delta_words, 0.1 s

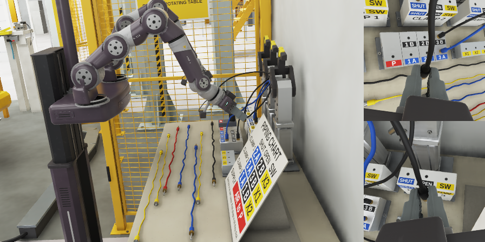R 195 475 1440, 70 69 18, 26 -1 -97, 13. L 107 473 1778, 43 79 -43, -37 -29 -88, 13. Base. Camera 702, -3 31 95, 100 8 0

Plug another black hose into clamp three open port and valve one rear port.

R right 35 down 29 away 9 tipright 1 close 13 L right 3 down 17 tipright 1 close 13 B500500500
